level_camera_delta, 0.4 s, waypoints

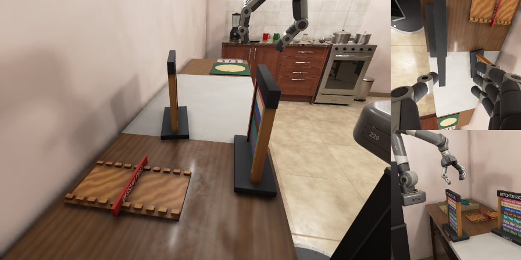R 180 54 578, -21 95 24, -96 -25 14, 74, tips 0 -50 176, 30 48 178, 0 48 178, -30 47 178. Base. Camera 463, 0 51 86, 100 0 0

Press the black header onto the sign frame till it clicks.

done
